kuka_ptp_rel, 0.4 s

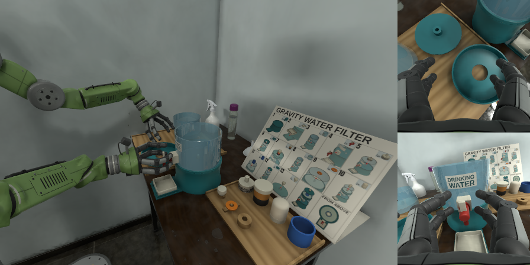R joints -45 -25 12 82 61 73 9, 460 -128 142, 96 -27 -5, -28 -95 -11, 44, tips 18 -30 147, 18 30 147, -18 30 147, -18 -29 146. L joints 4 3 28 61 63 -92 48, 586 91 107, 29 -55 -78, -88 -48 0, 115, tips 18 69 146, 18 -62 146, -18 -65 146, -18 64 147. Torso joints 787. Base. Camera 189 -596 471, 61 67 -42, 74 -67 1

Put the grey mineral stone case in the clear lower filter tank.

R: PTP_REL {A1 -10.50, A2 -4.26, A3 1.46, A4 3.91, A5 3.43, A6 13.58, A7 -6.80}
R: GRIP(42.7)
R: SET_thumb({thumb_x 0.0, thumb_y 1.2, thumb_z -0.5})
R: SET_index({index_x 0.0, index_y -1.5, index_z 0.1})
L: PTP_REL {A1 0.25, A2 0.12, A3 -0.25, A4 -0.25, A5 -0.36, A6 0.47, A7 -0.22}
L: GRIP(88.3)
L: SET_thumb({thumb_x 0.0, thumb_y -14.4, thumb_z 0.4})
L: SET_index({index_x 0.0, index_y 8.0, index_z -0.1})
L: SET_middle({middle_x 0.0, middle_y 9.3, middle_z 0.2})
L: SET_ring({ring_x 0.0, ring_y -8.2, ring_z 0.3})
